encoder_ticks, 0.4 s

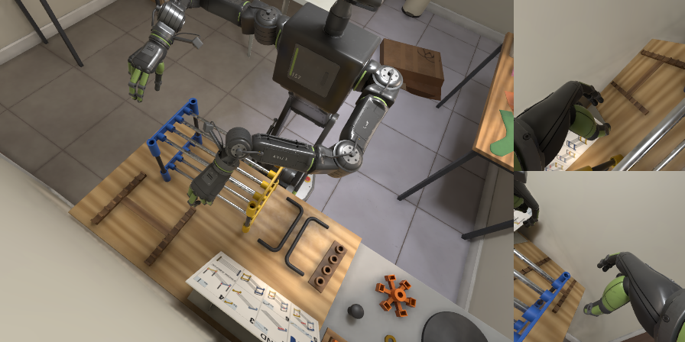R joints 78 87 -60 121 67 -51 30, 493 -363 398, 43 0 -90, 89 17 42, 82, tips 15 -1 125, 24 95 126, 6 95 126, -10 40 66, -22 39 59. L joints 85 5 -75 67 53 -75 47, 618 -54 281, 0 0 -100, -97 24 0, 46, tips 15 -18 124, 23 -78 125, 6 -80 125, -10 -40 66, -22 -39 60. Torso joints 450. Base. Camera 833 173 1037, -43 -17 -89, -55 83 11
2933,3043,1367,3422,2810,1468,2392,82,15,-1,125,24,95,126,6,95,126,-10,40,66,-22,39,59,3011,2110,1195,2815,2646,1197,2584,46,15,-18,124,23,-78,125,6,-80,125,-10,-40,66,-22,-39,60,450,0,0,2048

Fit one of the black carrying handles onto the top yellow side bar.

2933,3045,1367,3422,2811,1470,2390,82,14,-2,125,24,96,125,7,95,126,-9,40,65,-21,39,59,2953,2213,1218,2761,2788,1355,2228,30,15,-24,124,23,-69,125,6,-69,125,-10,-40,66,-21,-39,60,450,0,0,2048
